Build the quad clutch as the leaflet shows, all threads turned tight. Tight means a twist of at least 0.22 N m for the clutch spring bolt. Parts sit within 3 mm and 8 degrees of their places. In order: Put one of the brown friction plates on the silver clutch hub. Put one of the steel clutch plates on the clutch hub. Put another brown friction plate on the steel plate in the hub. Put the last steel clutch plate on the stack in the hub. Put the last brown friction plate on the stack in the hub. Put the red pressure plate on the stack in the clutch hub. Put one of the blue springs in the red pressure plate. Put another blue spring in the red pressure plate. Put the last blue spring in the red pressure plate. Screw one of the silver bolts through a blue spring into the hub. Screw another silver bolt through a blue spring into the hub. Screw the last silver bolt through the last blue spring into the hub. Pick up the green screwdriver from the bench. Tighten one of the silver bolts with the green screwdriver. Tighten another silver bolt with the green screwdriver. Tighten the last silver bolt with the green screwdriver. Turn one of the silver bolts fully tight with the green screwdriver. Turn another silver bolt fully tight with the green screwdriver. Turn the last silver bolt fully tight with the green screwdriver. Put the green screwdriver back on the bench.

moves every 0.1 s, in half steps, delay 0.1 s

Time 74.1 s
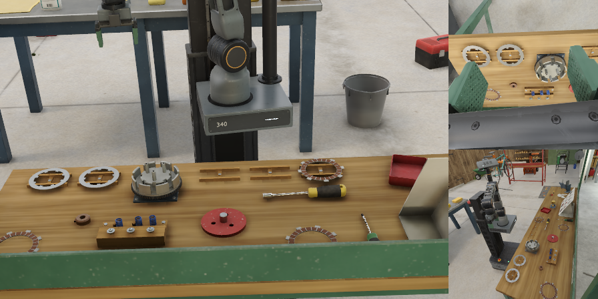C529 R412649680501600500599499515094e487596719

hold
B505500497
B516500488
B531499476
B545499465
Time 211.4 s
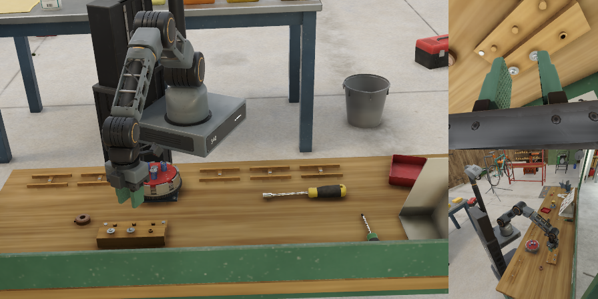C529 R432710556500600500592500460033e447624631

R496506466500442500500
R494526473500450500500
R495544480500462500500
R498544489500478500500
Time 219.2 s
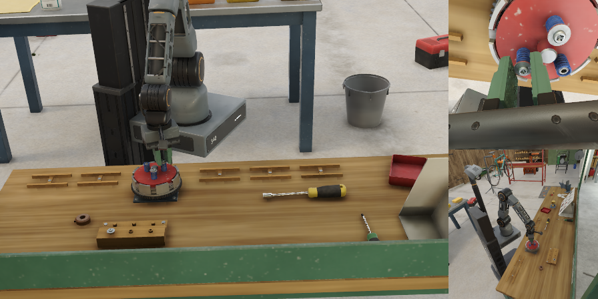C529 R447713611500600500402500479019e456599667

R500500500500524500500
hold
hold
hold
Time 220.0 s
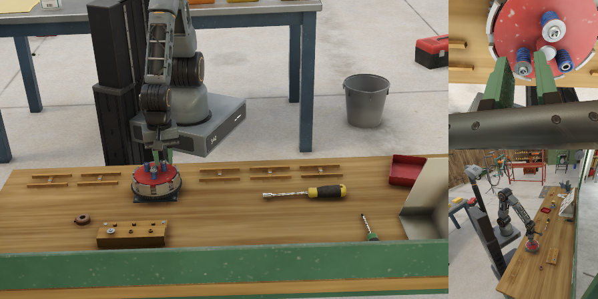C529 R447713611500600500409500459026e455599667

R500500500499390501500
R500500500500388503500
R501500499501388501500
R501500499500386500500
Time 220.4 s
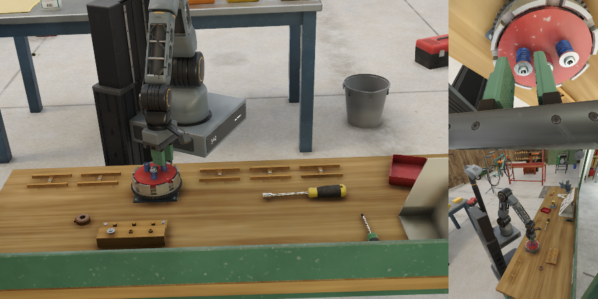C529 R447713611500600499458499409026e456599667

R500500500500388500500
R499500501499388501500
R500500500499390501500
R500498500501390501500
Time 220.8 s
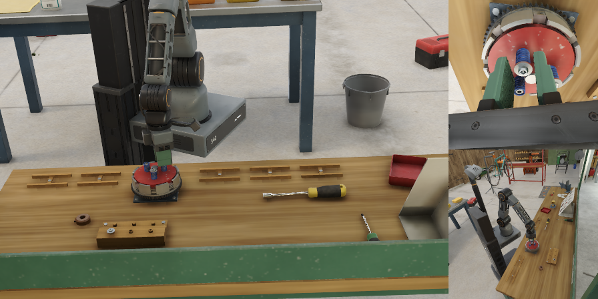C529 R447713611501600499548499412026e455599667

R500498500501390501500
R500500500500388500500
R500500500500388500500
R500500500499390501500
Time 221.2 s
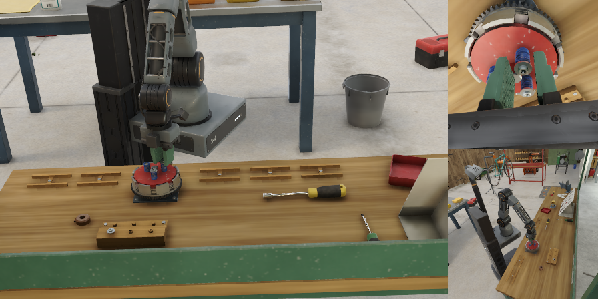C529 R447713611501600500597499475026e455599667

R500500500499388501500
R500500500500388503500
R500500500500390503500
R500500500500390500500
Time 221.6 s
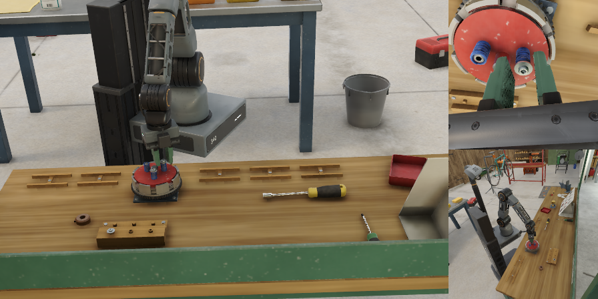C529 R447713611500600500589500546026e456599667

R500500500500390500500
R500500500501390501500
R500500500500390503500
R500500500499388501500
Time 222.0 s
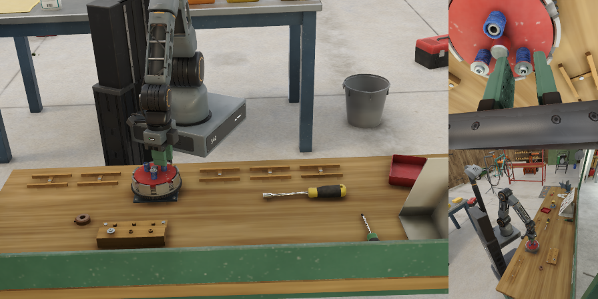C529 R447713611500600501527500596026e456599667

R500500500500388500500
R500500500500388500500
R500500500500388500500
R500500500499390501500
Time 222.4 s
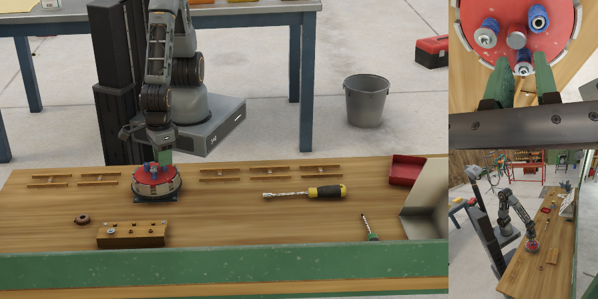C529 R447713611500600500439500580026e456599667

R500500500499396501500
R500500500500436500500
R500500500500476500500
hold
